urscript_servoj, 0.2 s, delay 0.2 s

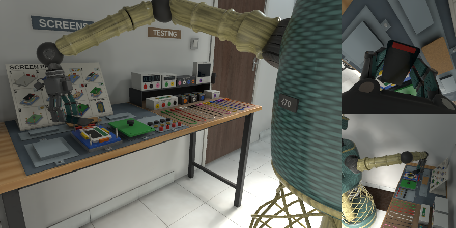R joints 117 46 39 81 -59 -71 35, 809 -450 86, -15 5 -99, -28 -96 0, 71. Torso joints 621. Base. Camera 487 412 349, -10 -95 -29, -99 10 3
servoj([2.0441, 0.8045, 0.6720, 1.4092, -1.0229, -1.2439, 0.6023])
rq_move(92)
set_torso([0.621])
set_base([0.000, 0.000, 0.0000])

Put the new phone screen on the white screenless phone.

servoj([2.1560, 0.9147, 0.5775, 1.6156, -0.9920, -1.1471, 1.1099])
rq_move(101)
set_torso([0.622])
set_base([0.000, 0.000, -0.0001])
